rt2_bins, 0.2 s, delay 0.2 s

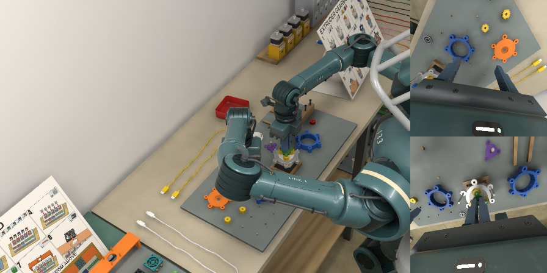R 424 17 106, 0 -1 -100, 7 -100 1, 5. L 462 183 112, 1 -1 -100, 82 58 0, 78. Base. Camera -209 940 1193, 54 -50 -68, -74 -66 -10

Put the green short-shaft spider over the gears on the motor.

0 128 128 128 128 128 128 255 128 128 128 128 128 128 74 128 128 128
